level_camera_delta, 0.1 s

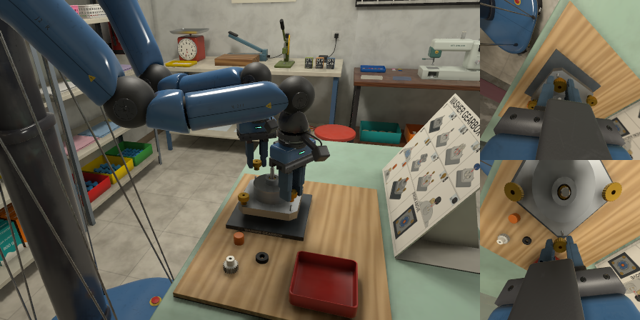R 105 404 648, 0 100 0, 78 0 62, 26. L 33 403 803, 0 100 0, 98 0 19, 25. Base. Camera 1367, -1 44 90, 100 3 0

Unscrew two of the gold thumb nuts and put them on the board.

R493503487500554500474 L504502511500543500475 B500500500
